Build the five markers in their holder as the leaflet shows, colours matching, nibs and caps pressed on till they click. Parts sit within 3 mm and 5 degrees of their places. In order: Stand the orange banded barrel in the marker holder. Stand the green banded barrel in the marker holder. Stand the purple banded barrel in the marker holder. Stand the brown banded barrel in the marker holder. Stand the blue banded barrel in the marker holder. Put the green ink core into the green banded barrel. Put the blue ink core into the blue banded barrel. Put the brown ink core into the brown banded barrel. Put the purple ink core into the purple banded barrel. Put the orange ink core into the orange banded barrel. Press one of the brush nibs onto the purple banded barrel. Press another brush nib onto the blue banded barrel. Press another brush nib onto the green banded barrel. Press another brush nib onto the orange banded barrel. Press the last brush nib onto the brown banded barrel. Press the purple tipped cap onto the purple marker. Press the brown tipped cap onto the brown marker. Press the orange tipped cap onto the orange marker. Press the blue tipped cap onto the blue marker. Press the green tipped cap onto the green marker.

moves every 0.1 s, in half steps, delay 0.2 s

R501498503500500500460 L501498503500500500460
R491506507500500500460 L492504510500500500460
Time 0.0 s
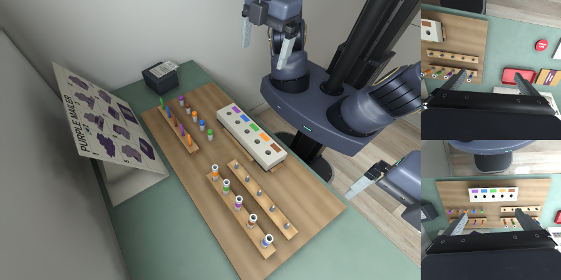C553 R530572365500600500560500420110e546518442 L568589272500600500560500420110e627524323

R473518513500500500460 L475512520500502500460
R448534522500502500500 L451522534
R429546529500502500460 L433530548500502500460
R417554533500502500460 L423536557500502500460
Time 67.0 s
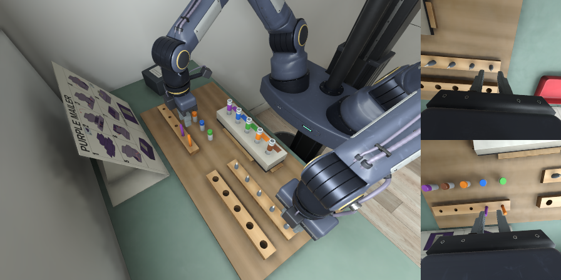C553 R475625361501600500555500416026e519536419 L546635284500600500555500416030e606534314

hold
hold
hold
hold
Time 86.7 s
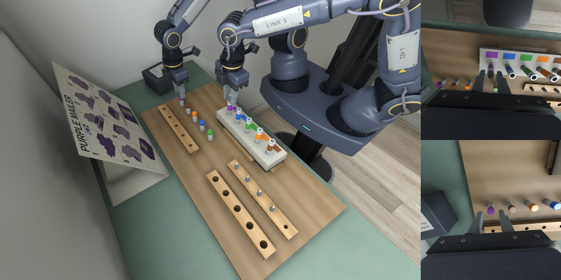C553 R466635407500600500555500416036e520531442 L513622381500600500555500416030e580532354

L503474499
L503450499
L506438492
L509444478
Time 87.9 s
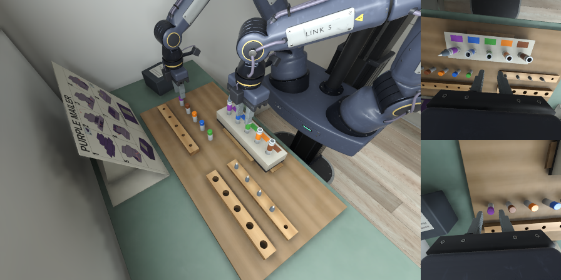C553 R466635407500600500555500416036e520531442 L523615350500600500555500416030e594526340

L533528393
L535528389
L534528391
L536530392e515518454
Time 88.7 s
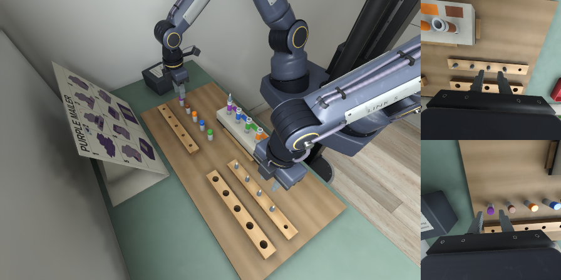C553 R466635407500600500555500416036e520532442 L536628305500600500555500416030e603530322

L509524478
hold
L502498501
hold
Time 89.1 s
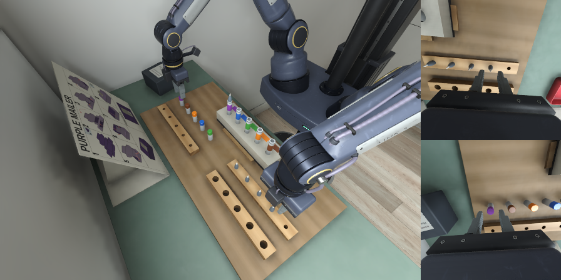C553 R466635406500600500555500416036e520532442 L539635295500600500555500416030e602534317

hold
hold
L501498503
hold
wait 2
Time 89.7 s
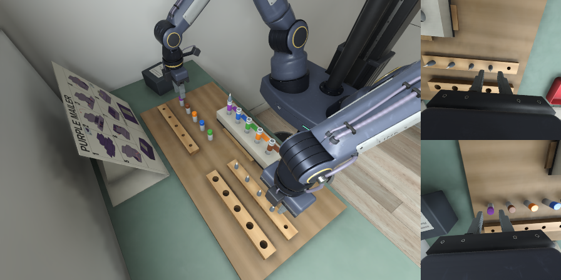C553 R466635407500600500555500416036e520532442 L539635295500600500555500416030e602534317

L502512501
L502526501
L502540501
L502546501
L502536501
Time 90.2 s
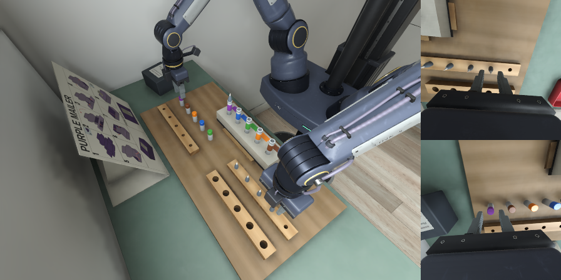C553 R466635407500600500555500416036e520532442 L539638296500600500555500416030e601534317

L502520501
L502508501
hold
hold
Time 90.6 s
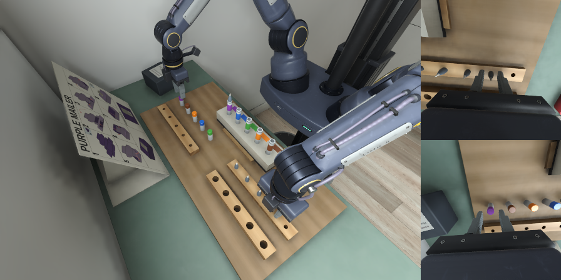C553 R466635407500600500555500416036e520532442 L539645296500600500555500416030e598537315

L502498501500500500470
hold
hold
hold
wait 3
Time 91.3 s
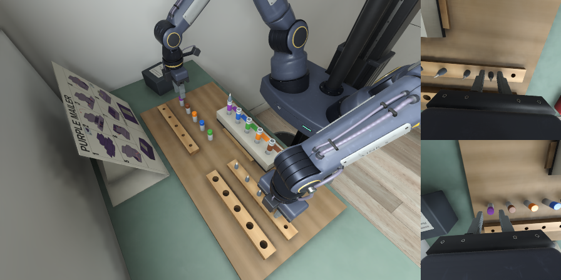C553 R466635407500600500555500416036e520532442 L539645296500600500555500416020e598537315

hold
L502496501
L501476503
L499452508
L495426524
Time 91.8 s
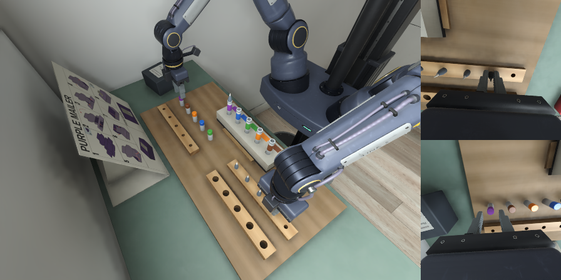C553 R466635407500600500555500416036e520532442 L539645296500600500555500416012e598537315

L491414542
L487418564
L482436581
L478456595
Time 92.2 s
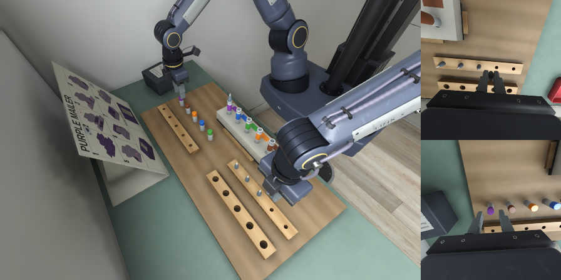C553 R466635407500600500555500416036e520531442 L537629302499600500555500416012e602532320

L477470603
L476476605
L475478609
L476480605
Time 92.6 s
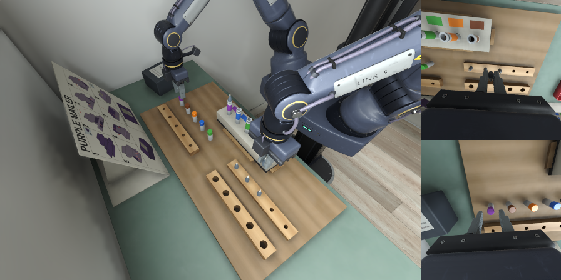C553 R466635407500600500555500416036e520532442 L532621322500600500555500416012e603527327

L476482605
L475482607
L476482605
L477486603
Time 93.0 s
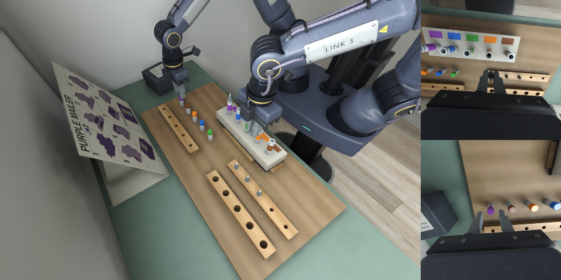C553 R466635407500600500555500416036e520532442 L527617344500600500555500416012e599526335

L478492601
L481506583
L489518554
L496514524
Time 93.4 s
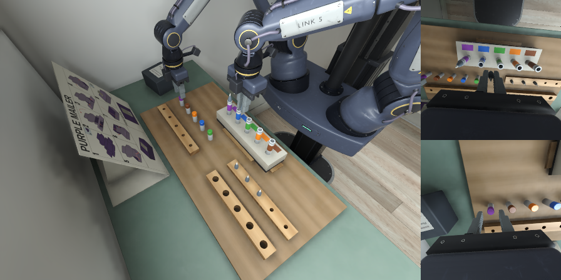C553 R466635407500600500555500416036e520532442 L522615366500600499555500416012e592526344

hold
hold
hold
hold
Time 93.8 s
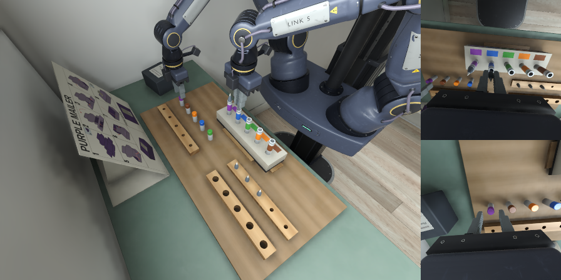C553 R466635407500600500555500416036e520532442 L520617371500600500555500416012e589527348

hold
hold
L503498497
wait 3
L504504502
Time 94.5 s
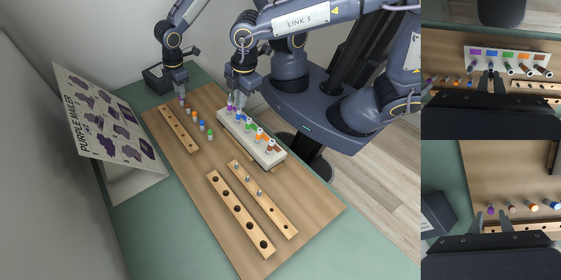C553 R466635407500600500555500416036e520532442 L520617370500600500555500416012e589527347

L504510502
L504514500
L503516499
L503518499
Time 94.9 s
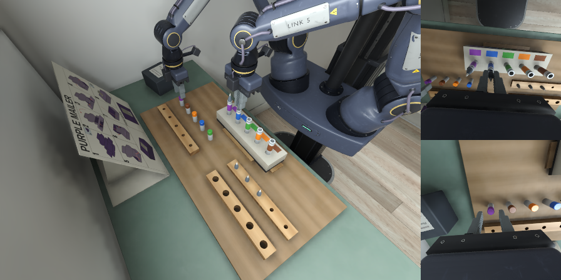C553 R466635407500600500555500416036e520532442 L521618371500600500555500416012e589527348

L502520501
L502518501
L504520500
hold
